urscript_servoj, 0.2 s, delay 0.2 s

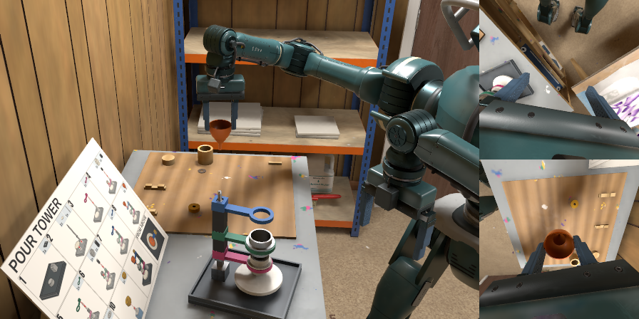R joints 102 85 -81 96 -87 110 -48, 375 -499 231, 0 -1 -100, 86 -51 1, 54. L joints 98 18 -83 110 -79 97 -87, 352 6 198, 0 0 -100, 0 100 0, 110. Torso joints 398. Base. Camera 1010 422 754, -53 -70 -49, -80 60 1
servoj([1.7766, 1.4826, -1.4221, 1.6793, -1.5202, 1.9203, -0.8350]) # right
rq_move(130) # right
servoj([1.7137, 0.3088, -1.4428, 1.9116, -1.3841, 1.6861, -1.5197]) # left
rq_move(0) # left
set_torso([0.398])
set_base([0.000, 0.000, 0.0000])

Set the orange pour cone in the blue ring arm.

servoj([1.9210, 1.2563, -1.5359, 1.7236, -1.4029, 1.9176, -0.2906]) # right
rq_move(135) # right
